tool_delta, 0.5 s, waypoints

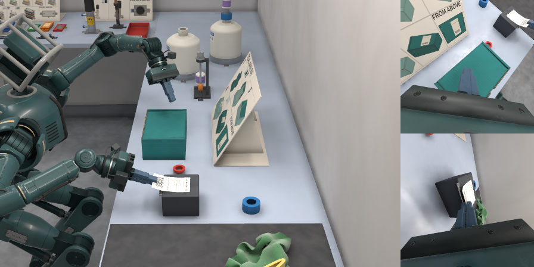R -146 886 1318, 94 35 1, 35 -94 -1, 0. L -107 812 1740, 36 76 -54, -82 -1 -57, 0. Base. Camera 978, 0 48 88, 100 0 0

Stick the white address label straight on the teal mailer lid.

R504536490500500499501 L500500500500500500501 B500500500
